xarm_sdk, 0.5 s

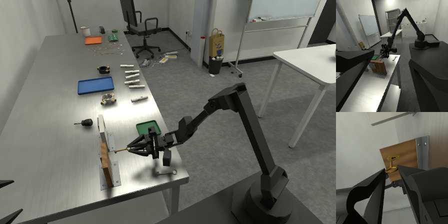R 447 -151 898, 17 99 -3, -1 -3 -100, 23. L 262 159 1080, 20 -98 -10, -91 -14 -39, 66. Camera -98 -35 1504, 70 -35 -62, -45 -90 1
right.set_servo_cartesian([447.4, -150.9, 898.2, -92.0, 0.4, -9.6])
right.set_gripper_position(295)
left.set_servo_cartesian([262.0, 159.1, 1080.0, -104.1, -66.4, -155.7])
left.set_gripper_position(850)

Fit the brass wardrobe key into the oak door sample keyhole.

right.set_servo_cartesian([449.2, -146.2, 897.7, -91.7, 0.7, -9.6])
right.set_gripper_position(166)
left.set_servo_cartesian([261.9, 159.1, 1080.2, -104.0, -66.3, -155.7])
